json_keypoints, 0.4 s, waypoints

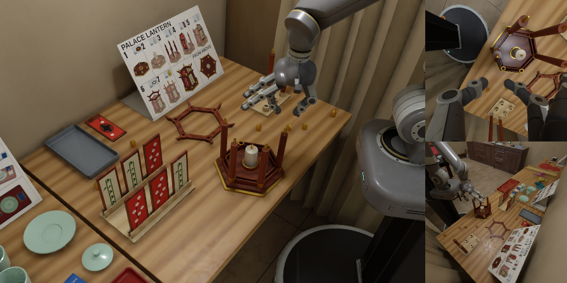R 366 -125 236, 1 0 -100, 100 1 1, 33, tips 0 -29 176, 30 125 157, 0 27 178, -30 124 157. Base. Camera 457 806 969, 10 -71 -69, -99 -16 2
{"arm": {"points": [364.3, -125.2, 356.1, 339.7, -125.0, 235.7, 392.6, -124.5, 236.5], "thumb": [0.0, -29.3, 175.8], "index": [30.3, 124.9, 156.5], "middle": [0.0, 26.9, 178.2], "ring": [-30.3, 124.1, 156.9]}, "base": [0.0, 0.0, 0.000]}

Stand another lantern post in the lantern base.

{"arm": {"points": [363.3, -268.5, 359.1, 338.3, -268.7, 238.8, 391.1, -268.2, 239.4], "thumb": [0.0, -29.4, 175.7], "index": [30.3, 124.8, 156.7], "middle": [0.0, 26.2, 178.1], "ring": [-30.3, 123.8, 157.4]}}
